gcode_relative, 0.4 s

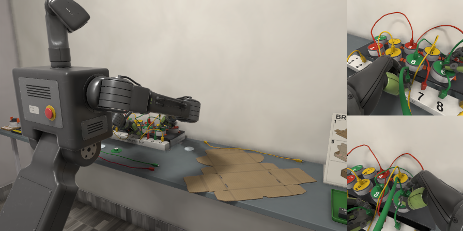R 651 24 896, 3 67 -74, 99 6 9, 3, tips 18 35 124, 16 61 126, 7 45 62, -11 43 56, -22 41 50. L 580 118 854, 48 -40 -78, -72 -69 -9, 9, tips 15 -30 124, 15 -64 125, 7 -44 74, -10 -40 66, -21 -39 59. Base. Camera -525 -747 1339, 83 49 -26, 50 -86 0

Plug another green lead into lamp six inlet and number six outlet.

T1 G91 G1 X0.1 Y1.3 Z16.7 A-0.3 B5.2 C-0.1 S5.8
T1 M100 (thumb) 0.2 -1.4 -0.3
T1 M100 (index) -0.5 1.1 0.0
T2 G91 G1 X0.2 Y0.5 Z-0.2 A0.0 B0.0 C0.0 S9.2
